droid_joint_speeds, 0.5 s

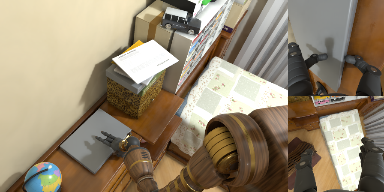R joints 29 100 136 -80 84 -79, 415 -367 621, 44 2 -90, 51 -83 23, 126, tips 0 -75 145, 23 74 147, 0 74 147, -23 74 147. L joints -11 26 84 0 -50 53, 446 512 27, 40 37 -84, -61 -57 -54, 41, tips 0 31 129, 23 -98 133, 0 -28 130, -23 -102 129. Torso joints 888. Camera -179 607 1291, 59 -22 -78, -22 -97 11

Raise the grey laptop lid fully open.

[0.00, 0.00, 0.00, 0.01, 0.00, 0.00, 0.00, 0.000, 0.000, 0.000, 0.000, 0.000, 0.000, 0.000, 0.000, 0.000, 0.000, 0.000, 0.000, -0.02, 0.01, 0.04, 0.00, -0.02, 0.02, 0.69, 0.000, -0.002, 0.000, 0.000, 0.000, 0.000, 0.000, 0.000, 0.000, 0.000, 0.000, 0.000, 0.000]
